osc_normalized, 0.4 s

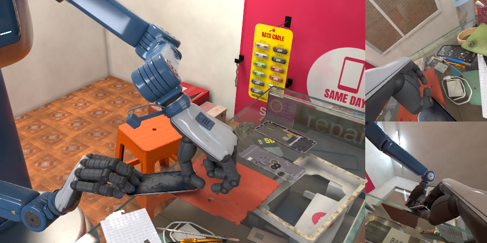R 713 -12 3, 89 45 0, 0 1 100, 2, tips 21 55 176, 30 78 178, 5 78 178, -18 78 173, -39 75 155. L 882 55 23, 5 0 -100, -97 -23 -5, 2, tips 24 -50 154, 25 -85 156, 9 -62 105, -14 -57 93, -31 -55 84. Camera 1224 -500 603, -51 68 -53, 80 60 1

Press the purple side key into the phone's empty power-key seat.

[-0.014, -0.016, 0.193, 0.050, -0.109, 0.013, 1.00, 0.010, 0.055, -0.029, -0.002, -0.035, -0.016, 0.005, -0.020, -0.009, 0.005, -0.015, -0.008, 0.000, 0.000, 0.000, 0.002, 0.000, -0.002, 0.000, 0.000, 0.000, 0.96, 0.000, -0.003, 0.006, 0.000, 0.000, 0.000, 0.000, 0.000, 0.000, 0.000, -0.003, 0.007, 0.000, 0.000, 0.000]
